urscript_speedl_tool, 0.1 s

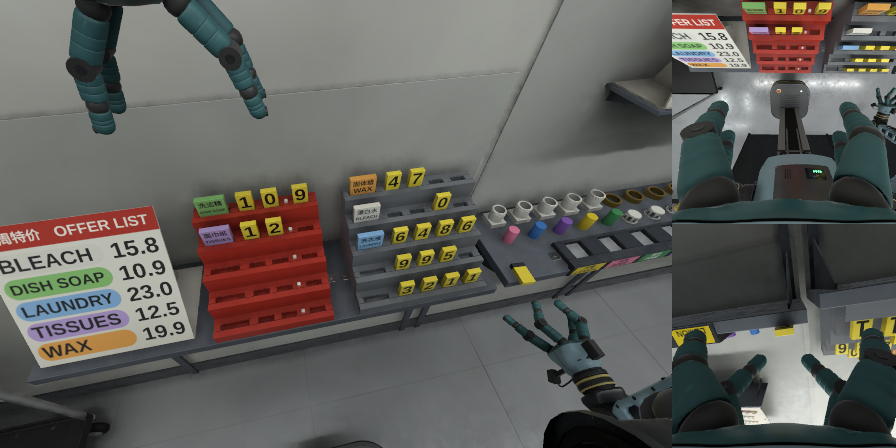R 467 629 291, -12 9 99, -98 -15 -11, 112, tips 18 -84 121, 19 84 122, -19 28 131, -19 -29 131. L -141 131 266, 0 100 0, 98 0 20, 112, tips 19 66 131, 19 -66 131, -19 -66 131, -19 66 131. Base. Head -11 49. Camera 1451, 0 75 66, 100 0 0

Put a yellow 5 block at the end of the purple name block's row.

speedl(in_tool([0.028, 0.003, 0.064, -0.06, -0.21, -0.27]), a=5) # right
rq_move(0) # right
set_thumb([0.000, 0.000, 0.000]) # right
set_index([0.000, 0.000, 0.000]) # right
set_middle([0.000, 0.000, 0.000]) # right
set_ring([0.000, 0.000, 0.000]) # right
speedl(in_tool([0.000, 0.000, 0.000, 0.00, 0.00, 0.00]), a=5) # left
rq_move(0) # left
set_thumb([0.000, 0.000, 0.000]) # left
set_index([0.000, 0.000, 0.000]) # left
set_middle([0.000, 0.000, 0.000]) # left
set_ring([0.000, 0.000, 0.000]) # left
set_base([0.000, 0.000, 0.00])
set_head([0.00, 0.00])
